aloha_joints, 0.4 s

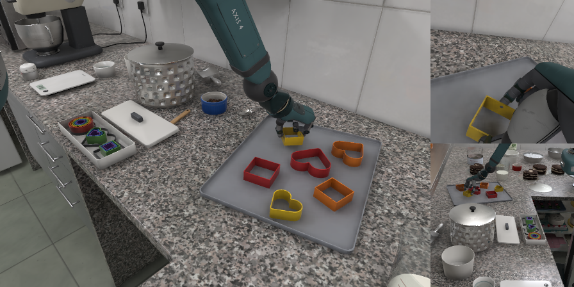R joints 4 79 73 -14 34, 744 -19 44, 19 33 -93, 86 -52 0, 30, tips 15 15 124, 15 76 125, 6 43 68. Torso joints 896. Base. Camera 190 -519 498, 43 71 -56, 84 -53 -3
[0.073, 1.380, 1.270, -0.245, 0.600, 0.31, 0.015, 0.015, 0.124, 0.015, 0.076, 0.125, 0.006, 0.043, 0.068, 0.896, 0.000, 0.000, 0.000]

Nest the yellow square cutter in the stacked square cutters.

[0.042, 1.222, 1.532, -0.352, 0.592, 0.16, 0.016, 0.019, 0.124, 0.015, 0.072, 0.125, 0.006, 0.043, 0.069, 0.896, 0.000, 0.000, 0.000]
